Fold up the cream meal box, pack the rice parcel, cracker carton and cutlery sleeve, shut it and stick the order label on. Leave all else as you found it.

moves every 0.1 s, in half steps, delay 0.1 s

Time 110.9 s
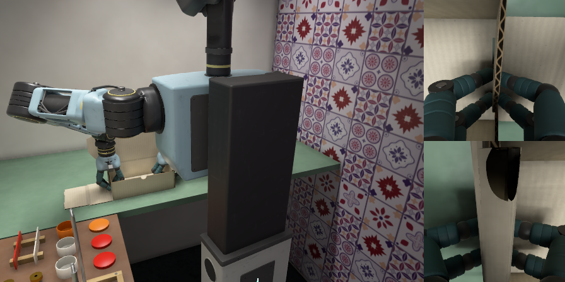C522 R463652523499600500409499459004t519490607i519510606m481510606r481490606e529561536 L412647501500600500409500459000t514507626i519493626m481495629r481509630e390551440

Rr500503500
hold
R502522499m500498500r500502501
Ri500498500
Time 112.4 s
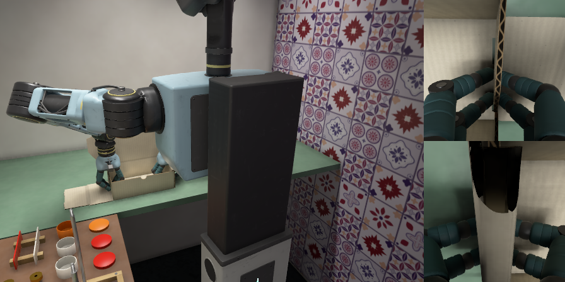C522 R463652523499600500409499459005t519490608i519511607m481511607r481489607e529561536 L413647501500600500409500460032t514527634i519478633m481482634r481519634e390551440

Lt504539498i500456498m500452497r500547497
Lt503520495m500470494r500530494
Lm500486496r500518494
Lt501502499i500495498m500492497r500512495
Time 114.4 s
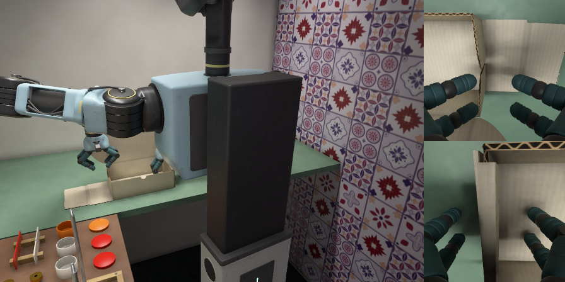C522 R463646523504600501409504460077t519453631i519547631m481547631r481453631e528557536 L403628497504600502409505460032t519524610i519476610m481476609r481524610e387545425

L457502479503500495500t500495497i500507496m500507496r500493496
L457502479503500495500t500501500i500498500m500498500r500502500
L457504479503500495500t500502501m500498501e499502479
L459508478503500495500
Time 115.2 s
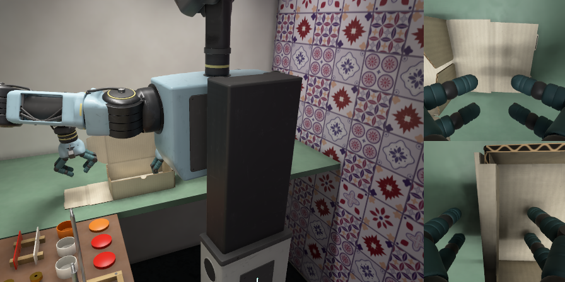C522 R463646523504600501409504460077t519453631i519547631m481547631r481453631e528557536 L388631490511599504409512460032t519524609i519476609m481476609r481524609e386548416

R499500498 L467526484500500500500
L469528483
R499500498 L469530483
R499500498 L474532486
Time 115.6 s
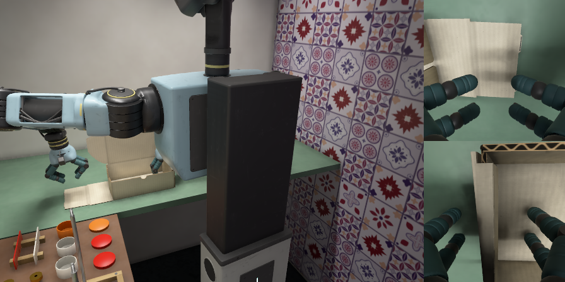C522 R463646522504600501409504460077t519453631i519547631m481547631r481453631e528557536 L381636487512599504409513460032t519524609i519476609m481476609r481524609e386550416

R499504498 L480532490
R501510497 L487532494
R502516499 L494532496
R504520499 L501532497
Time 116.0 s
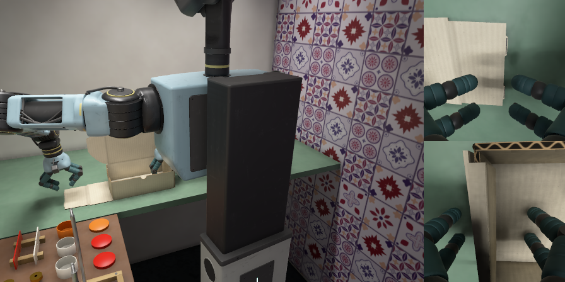C522 R462647522504600501409504460077t519453631i519547631m481547631r481453631e527558536 L377642486512599504409513460032t519524609i519476609m481476609r481524609e386552417

R504526501 L504530499
Ri500501500 L503520501
R504524501
hold
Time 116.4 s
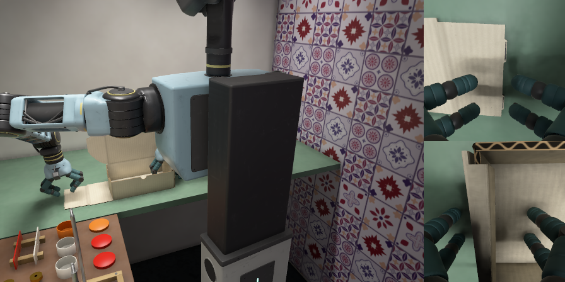C522 R462648522500600501409501460077t519453631i519547630m481547631r481453631e529558536 L378647485511599504409512460032t519524609i519476609m481476609r481524609e387553419

Ri500501501
hold
L500500500
Rm500501501
hold
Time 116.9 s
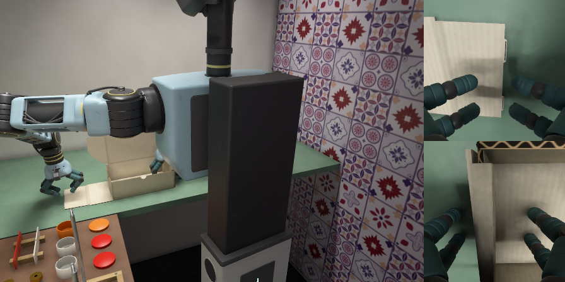C522 R462648522499600500409500459077t519453631i519546630m481547630r481453631e529559537 L378647485511599504409512460032t519524609i519476609m481476609r481524609e386554419

Ri500502502 L499500498
hold
hold
hold
Rm500502501 L503510501e500496506
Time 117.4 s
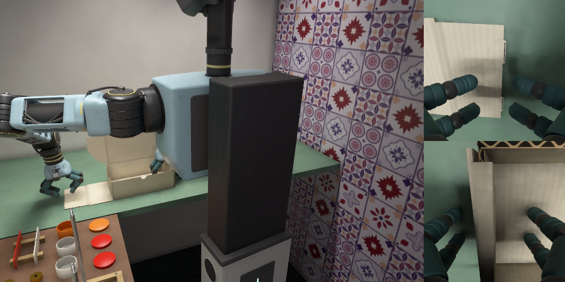C522 R462648522500600499409499459077t519453631i519546631m481547631r481453631e529559537 L378647485511599504409512460032t519524609i519476609m481476609r481524609e386554419

L507520502
L509528501500498500500
L509528501
Rm500502501 L507526502
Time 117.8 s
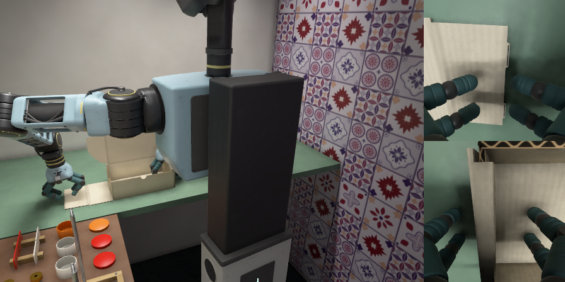C522 R462648522499600499409499459077t519453631i519547631m481547631r481453631e529559537 L379652485511599504409512459032t519524609i519476609m481476609r481524609e387554421

Ri500503501 L504520501
L505512503
L508506504
L515506506
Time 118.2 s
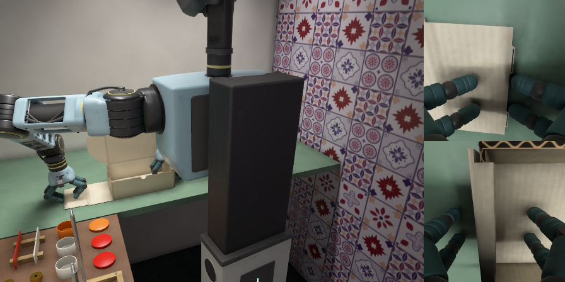C522 R462648522499600500409499459077t519453631i519547631m481547631r481453631e529559537 L380653486511599505409512459031t519524609i519476609m481476609r481524609e387555422

L518504509e501510497
L515500508
L510496505
L508494504501500497500
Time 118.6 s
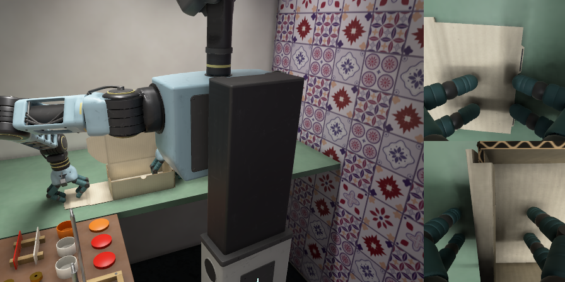C522 R462648522500600500409500459077t519453631i519546632m481546632r481453631e529558537 L382653486511599504409512459033t519525610i519476609m481476609r481525609e387556421

L508488504503500495500
L508476504505500490500t500498499i500503499m500503499r500496499
Ri500504500m500503500 L510468503507500483500t500494497i500507497m500507497r500491496
Ri500505500m500504500 L513462506511500477500t500490495i500512494m500512494r500486493
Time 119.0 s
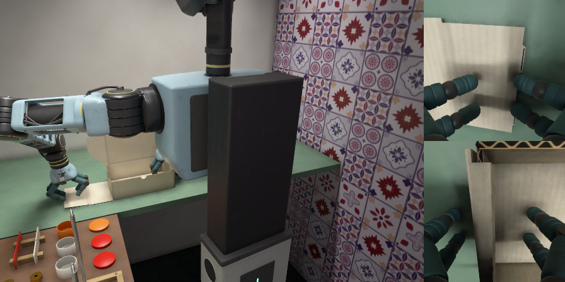C522 R462648522500600500409499459076t519453631i519546631m481546631r481453631e529558537 L382649486516598507410517460031t519526610i519478608m481479608r481526610e387556419

L518458509514500472500t500489493i500512493m500512493r500483490
L525454511514500468500t500493496i500505497m500505497r500488494
Ri500506500m500505500 L530456515514502468500t500498500i500497502m500497502r500495498
Ri500507500 L533464516514502468500t500502501i500492505m500492505r500501501
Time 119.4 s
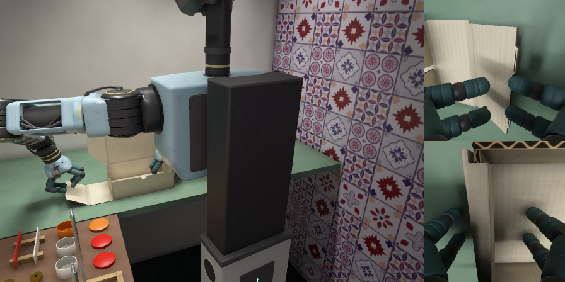C522 R462648522500600500409500459076t519453631i519546631m481546631r481453631e529558537 L384641487533593515415536462019t519522607i519487603m481487604r481516605e387555414

Rm500505500 L530470515514500472500t500502502i500489506m500489506r500508504
L523482511510498480500t500502502m500491504
hold
Ri500505501 Lt500501502
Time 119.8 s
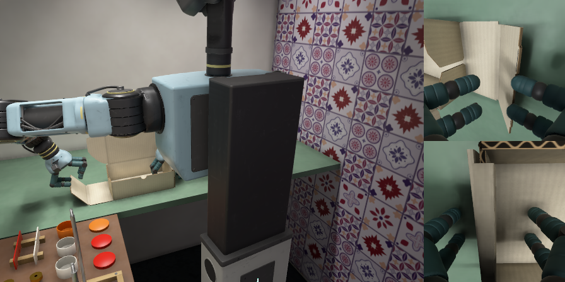C522 R462648522500600500409500460078t519453631i519547631m481547631r481453631e529558537 L388636489544587520420549464030t519524608i519477609m481477609r481522608e387556413

L506506504501500497500t500501502r500503501
Lt500501503
Rm500504501 Lr500503502
hold
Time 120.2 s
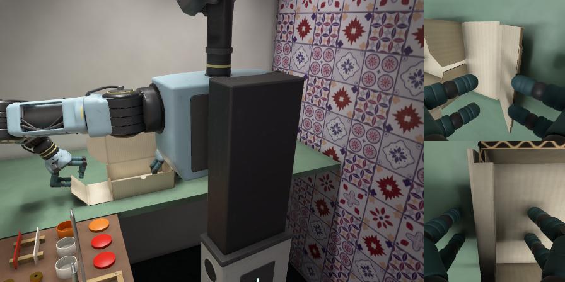C522 R462648522500600500409500460077t519453631i519547631m481547631r481453631e529559537 L388636489545587520420549464032t519525609i519476609m481476609r481523608e387556413

Rm500504501
L505504503r500502501
L493490498500500500500
L478482491498500501500r500502501
L458506482496500508500t500499500r500499500
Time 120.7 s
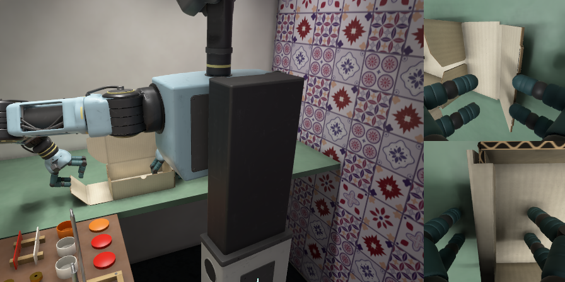C522 R462648522500600500409499459078t519453631i519547631m481547631r481453631e529558537 L387635489544587520420549465033t519525611i519476609m481476609r481525610e387555413

L447544476494498513500t500499499
L455576479492500515500e501512521
Rm500502500 L470584487494500513500t500500499e500518532
L488570496t500500499e501514529
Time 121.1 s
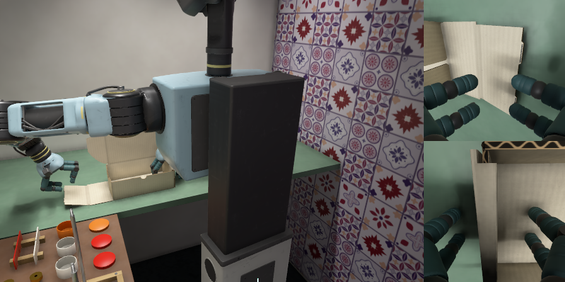C522 R462648522499600500409499459078t519453631i519548631m481548631r481453631e529559537 L379643485538591517417542463032t519524610i519476609m481476609r481524610e387557416

L500548500e502514518
L515526506
L526510514
L533500516501500502500
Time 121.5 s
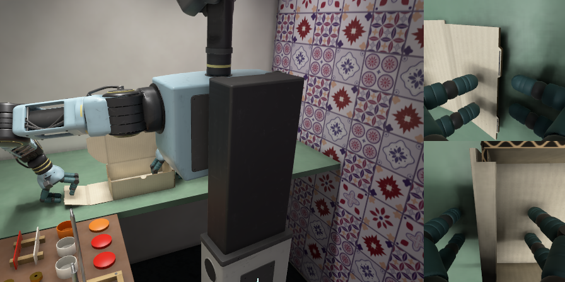C522 R462648522500600499409499459078t519453631i519547631m481547631r481453631e529558537 L380651485536592516416540462032t519524609i519476609m481476609r481524610e387559419

Ri500504500 L533496516
L522496509
Rm500502500
L503498501
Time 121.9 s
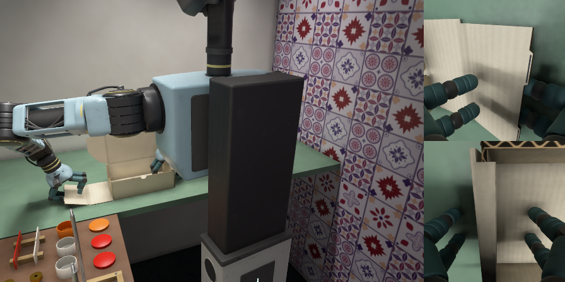C522 R462648522500600500409499459078t519453631i519547631m481548631r481453631e529558537 L385650488536592516416539462032t519524609i519476609m481476609r481524610e387559418

hold
hold
Rm500502501 L500492500501500497500t500495500i500505500m500505500r500496500
L500486500
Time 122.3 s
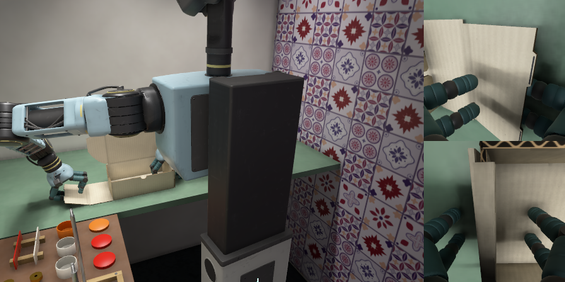C522 R462648522500600500409500459078t519453631i519547631m481547631r481453631e529559537 L385650488536592516416539463030t519523609i519477609m481477609r481523610e387559418

L503480501503500495500t500495500i500505500m500505500r500495500
L505480503t500497500i500505500m500505500r500495500
L506482504501500496500t500501500i500505500m500505500r500495500
L506486504i500505500m500505500r500495500
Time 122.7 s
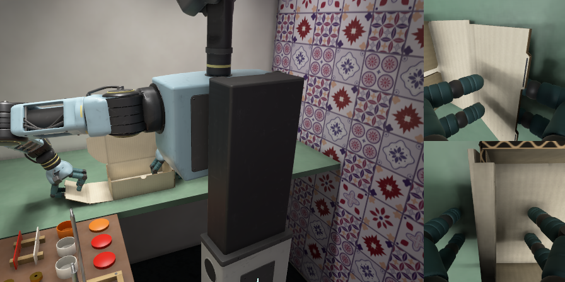C522 R462648522500600500409500459078t519453631i519547631m481547631r481453631e529558537 L386646488538591517417542463019t519519609i519483609m481483609r481518610e387558416

Ri500504501 L506490504i500505500m500505500r500500499
Rm500501501 L505492503i500505500m500505500
L505492503499500503500i500505500m500505500
L503492503i500505500m500505500
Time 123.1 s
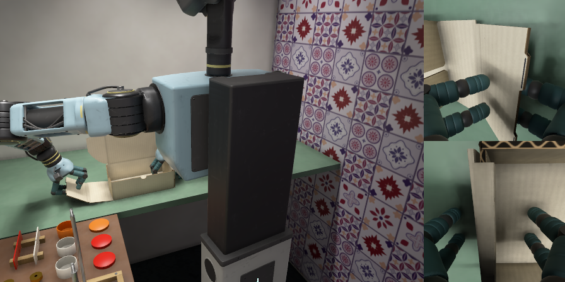C522 R462648522500600500409499459077t519453631i519547631m481547631r481453631e529558537 L387644489538591517417541463014t519521609i519490609m481490609r481518609e387557416

L503492503499500504500i500505500m500505500
L503492501497500505500i500505500m500505500
L503490501496500508500t500498499i500502498m500502498r500496498
L505484503495500510500t500494496i500506494m500506494r500491494
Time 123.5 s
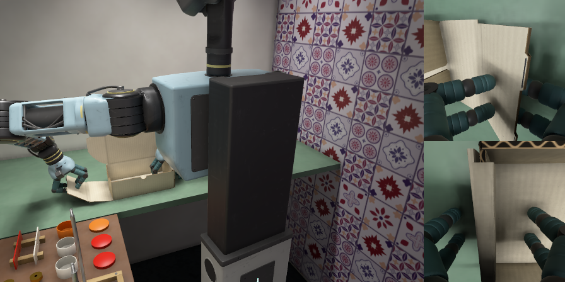C522 R462648522500600500409499459077t519453631i519547631m481547631r481453631e529558537 L387643489535592516416539462010t519520609i519494609m481494609r481518609e387556415

L513472506492500515500t500491494i500509491m500509491r500486491
Rm500502501 L523462511490500520500t500492495i500509492m500509492r500488491
L533450516489500523500t500493496i500509494m500509494r500488492e497470505
L543444521489500525500r500489493e498468513
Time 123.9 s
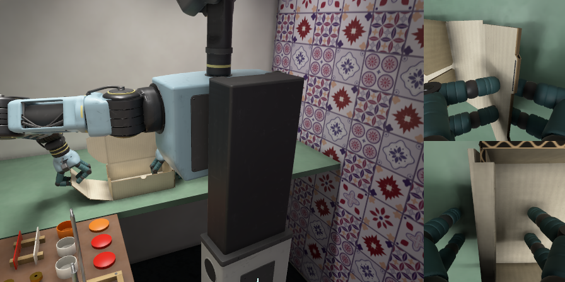C522 R462648522500600500409499459078t519453631i519547631m481547631r481453631e529558537 L391636490524596511412527460000t519513606i519498605m481498605r481513606e386553415

L553444526488500527500t500495497e500468525
Rm500501501 L563446531486500528500e501468542
L573456534486502528500e504470562
L581466538487502525500e509472575
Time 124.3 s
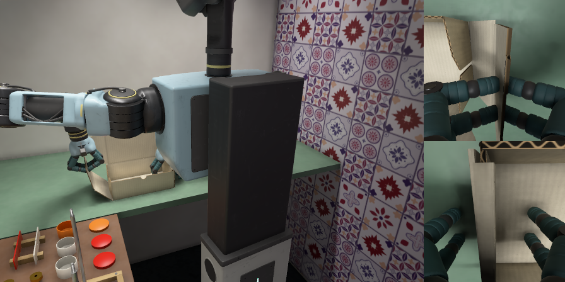C522 R462648522500600500409499459078t519453631i519547631m481547631r481453631e529559537 L403626496505600502409505459000t519513606i519499606m481499606r481512607e387547422

L586480541490502520500e514476586
L583492539492500515500m500508493
L558498527494500508500t500497498i500508493
L528502514i500508492m500509492
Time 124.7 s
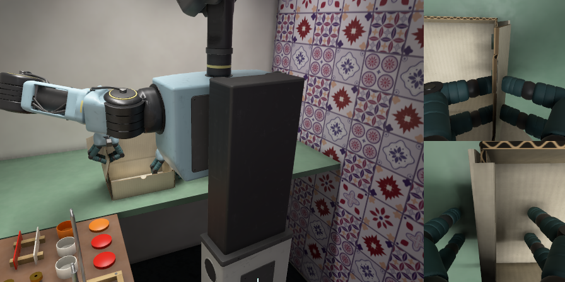C522 R462648522499600500409499459078t519453631i519547631m481547631r481453631e529559537 L415624501495600498409495458000t519513606i519498606m481498607r481512606e389543436

Ri500504500 Lm500509491
Rm500501500 Lr500490494
hold
L501502502i500507494m500507493r500492496
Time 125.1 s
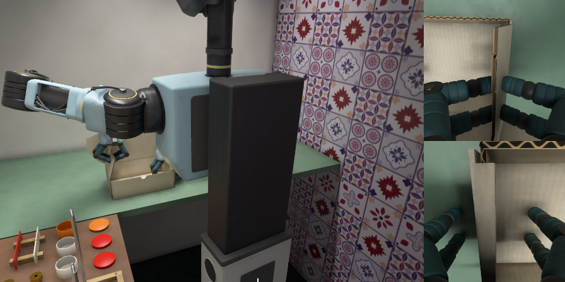C522 R462648522499600500409499459078t519453631i519547631m481547631r481453631e529559537 L416624502495600498409495458000t519513606i519498606m481498607r481512606e390543437

L508498504503502495500t500499500i500502498m500502498r500497499
L513496508506502487500t500501500i500499500m500499500r500501500
L516496509509502478500t500503500i500497500m500497500r500503500
Rm500501501 L518498509513500470500t500505500i500496499m500496499r500505500
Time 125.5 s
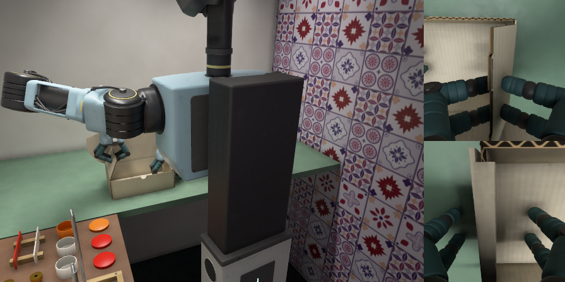C522 R462648522500600500409499459078t519453631i519547631m481547631r481453631e529559537 L418623503502600501409502459002t519515607i519496608m481496608r481515607e389544436

L515502508515500463500t500512503i500479500m500479500r500511502
L513506506518500460500t500513504i500479501r500512503
Ri500503501m500500501 L513508506518500460500t500507503i500485501m500485501r500512503
L513506506518500460500t500499500m500494501r500509502
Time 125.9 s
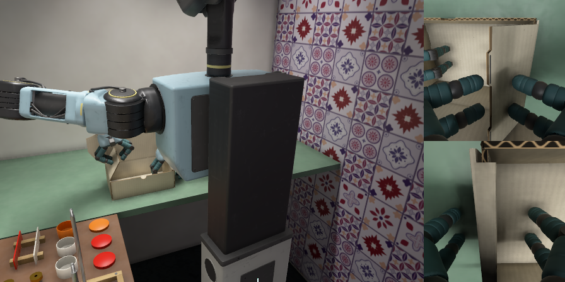C522 R462648522500600500409499459078t519453631i519547631m481548631r481453631e529559537 L422624504525596511412527460032t519526610i519477609m481478608r481526610e387549429

L513504506518500460500t500498499r500504501
L513504506519500462500i500503499m500503499r500497499
L510504505516500465500t500497499i500506498m500506498r500493497
L508504504515500470500t500500499i500500501m500500501r500498499
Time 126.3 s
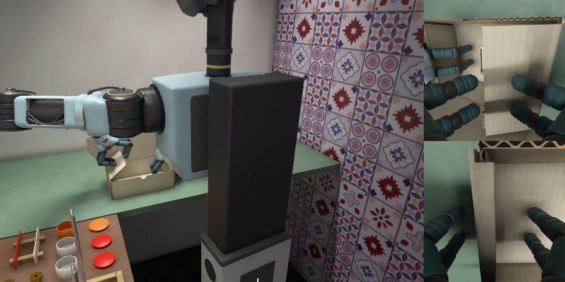C522 R462648522500600500409499459078t519453631i519547631m481547631r481453631e529559537 L424624505546586520421550465029t519524609i519478608m481478608r481524609e387553423

L506502504511500477500t500501500m500497501
L503504501508500485500
L492508496503500490500i500498500m500498500
L480514492t500501501r500502501e500502494
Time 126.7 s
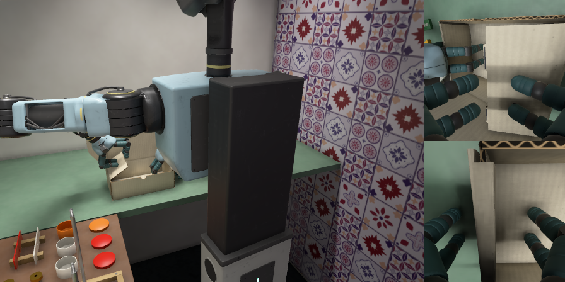C522 R462648522500600500409499459078t519453631i519547631m481547631r481453631e529559537 L425624506555579525428561468031t519524608i519477609m481476609r481523609e387556420

Rm500500501 L470518487e500500487
L464518482e500502487
L462516481499500503500e500502487
L459512480496500508500t500501502r500502501e499494485
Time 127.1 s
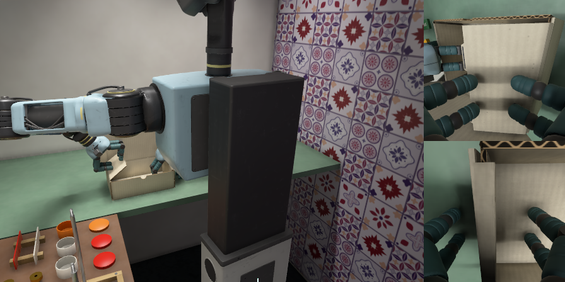C522 R462648522500600500409499459078t519453631i519547631m481547631r481453631e529559537 L419626503556579525428561468032t519524609i519476609m481476609r481524609e387556418

L458510481495500510500t500500501r500501500
L458510482495500510500t500499500r500499500
L465522484495500510500r500499500
L473532488494500513500t500500499i500500501
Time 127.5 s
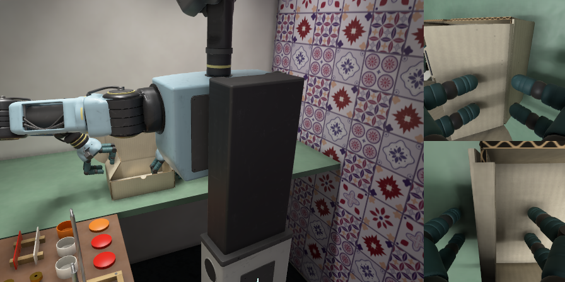C522 R462648522499600500409499459078t519453631i519547631m481547631r481453631e529559537 L411630499550583523424555466031t519524610i519476609m481476609r481524609e387555416

L488540496492500515500
L505542503491500518500
L520536508489500525500
L527534512486500532500
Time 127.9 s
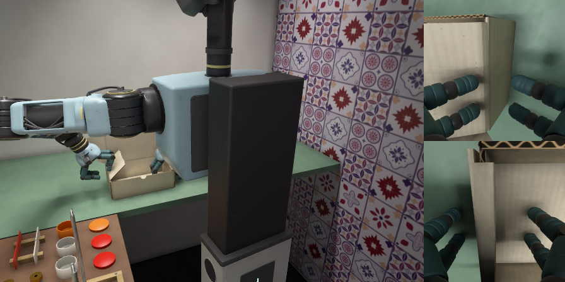C522 R462648522500600500409500459077t519453631i519547631m481547631r481453631e529559537 L410635499542589519419546464031t519524609i519477607m481476608r481524609e387556419

L527538512481500542500i500498502m500499502
L523538511477500550500i500497503e508486573
L513540508477500550500i500498503e512484580
L506540504481500544500
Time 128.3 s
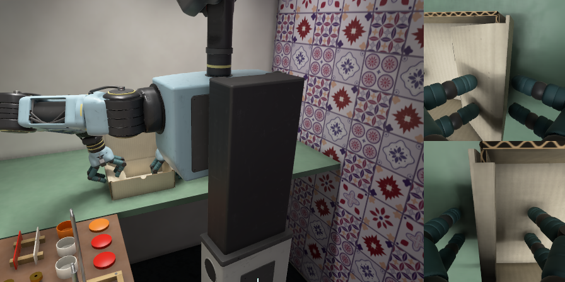C522 R462648522499600500409499459078t519453631i519547631m481547631r481453631e529559537 L414642501516598507410517460033t519524609i519475610m481475609r481524609e388554431

L501540502486500532500
L498538501492500520500
L497534499495500510500i500501500m500501501
Rm500499501 L497528499
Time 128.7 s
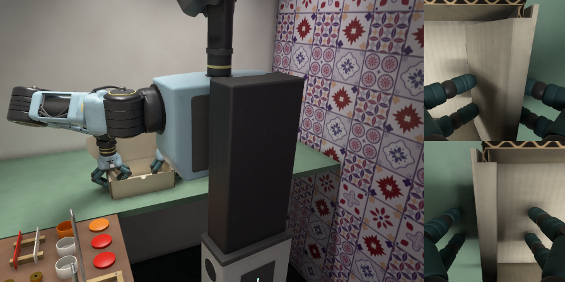C522 R462648522499600500409499459078t519453631i519548631m481548631r481453631e529559537 L414648501501600500409501459033t519524609i519474611m481475609r481524609e390555439

L497518499i500501499
Li500501499m500501500
Li500501499
Ri500502501 Li500501499
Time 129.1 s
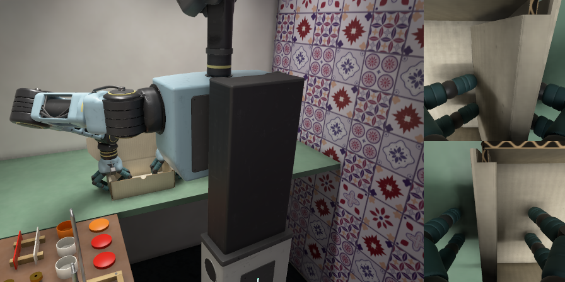C522 R462648522499600500409499459078t519453631i519548631m481548631r481453631e529559537 L414650501500600500409500459032t519524609i519476609m481476610r481524609e391556440

Rm500498501 L500502500
Lt500495500r500495500
L497502499i500499500
L496502499t500495500r500495500
L496502499t500498498i500506497m500506497r500496497
L496502499t500494495i500514492m500515491r500489492
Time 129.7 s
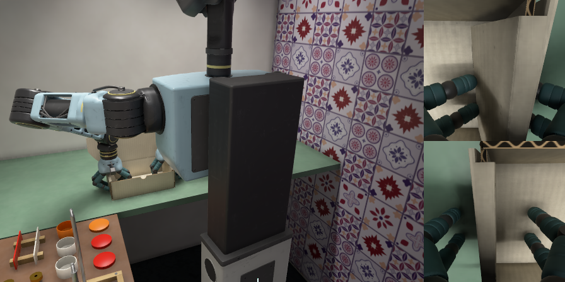C522 R462648522499600500409499459078t519453631i519547631m481547631r481453631e529559537 L414651501500600500409500459028t519520609i519475609m481476610r481520609e390556440

L495502497t500490492i500520487m500521485r500483487
L493500498t500490492m500519486r500483487
L493498498t500491493i500513491m500515489
L496496499t500494494i500506497m500507496r500488491
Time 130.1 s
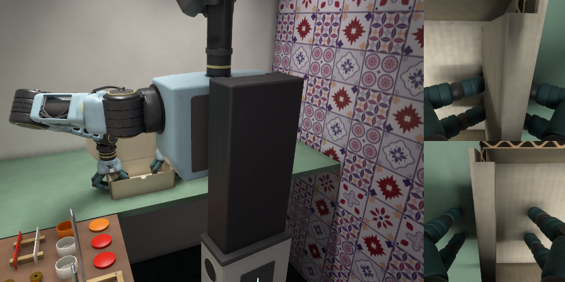C522 R462648522499600500409499459077t519453631i519547631m481547631r481453631e529559537 L412651500500600499409500459007t519514606i519490602m481491602r481512605e390556439

L498494501t500490494i500509496m500507500r500486491
L497494499i500510495
L496496499m500508498
Li500511491m500509496r500486489
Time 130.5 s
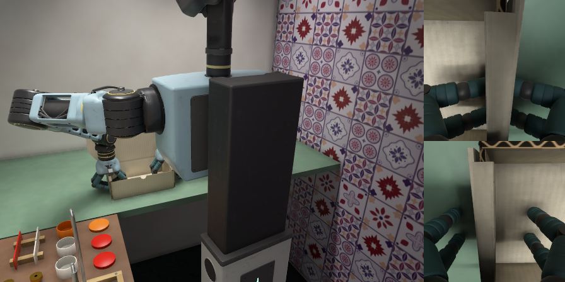C522 R462648522499600500409499459077t519453631i519547631m481547631r481453631e529559537 L412651500500600500409500459003t519511606i519491604m481491604r481510607e390556439

L496498499i500511490r500486488
Ri500503500m500499501 Lm500509496
Li500511489
hold
hold
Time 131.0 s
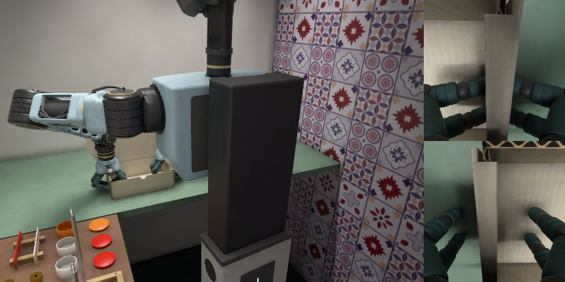C522 R462648522499600500409499459078t519453631i519548631m481548631r481453631e529559537 L412651500500600500409500459003t519511606i519491603m481491605r481510607e390556439

Li500512488m500508497
hold
Lt500494495i500511489m500506499r500488490
Ri500501501m500498501 L499502498t500496497i500508491m500502502r500491493
L502506499t500498499i500506493m500499504r500494495
L502512499t500499499i500505494m500498504r500495496
Rm500497501 L502516499i500503497r500497498
L502520499t500500501i500502499m500499500r500498499
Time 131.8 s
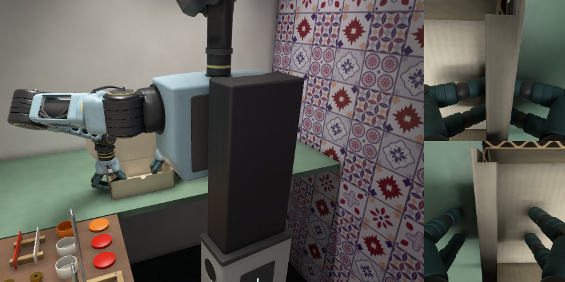C522 R462648522499600500409499459078t519453631i519548631m481547631r481453631e529559537 L412651500500600500409500458004t519511606i519491602m481489609r481510606e390556439

L502524499t500501501i500501500r500499500
Ri500501501 L502524499t500501501i500501501r500500501
L499522498i500498505m500502497r500499500
L499522498
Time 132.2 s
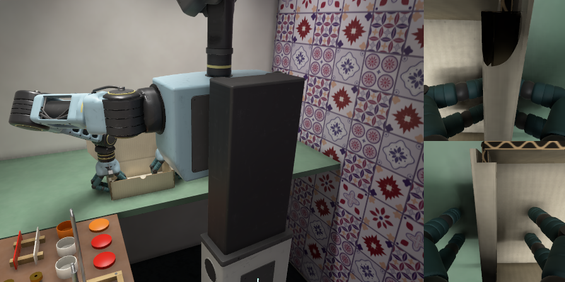C522 R462648522499600500409499460078t519453631i519548631m481548631r481453631e529559537 L412653500500600500409500459006t519513607i519490602m481488608r481511606e390557440

Lm500501498
hold
Ri500500501 Lt500498500i500502500m500502499r500497500
Rm500496501
